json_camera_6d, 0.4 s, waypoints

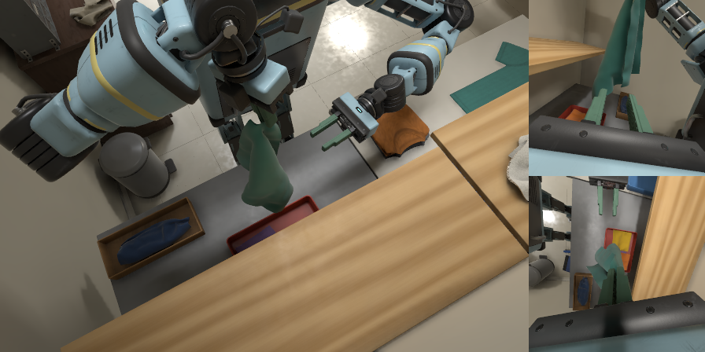R 5 -97 538, 26 43 86, 74 49 -47, 2. L 132 -86 760, -83 55 -14, -56 -76 33, 34. Base. Camera 1045, -6 -37 -93
{"right": {"position": [0.005, -0.097, 0.538], "rotation": [0.625, -0.758, 0.187, 0.736, 0.491, -0.467], "gripper": 0.002}, "left": {"position": [0.132, -0.086, 0.760], "rotation": [-0.078, -0.351, -0.933, -0.560, -0.759, 0.333], "gripper": 0.034}, "base": [0.000, 0.000, 0.000]}

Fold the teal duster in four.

{"right": {"position": [0.005, -0.096, 0.539], "rotation": [0.497, -0.838, 0.226, 0.825, 0.374, -0.424], "gripper": 0.003}, "left": {"position": [0.120, -0.078, 0.769], "rotation": [-0.018, -0.390, -0.921, -0.524, -0.781, 0.341], "gripper": 0.034}, "base": [0.000, 0.000, 0.000]}
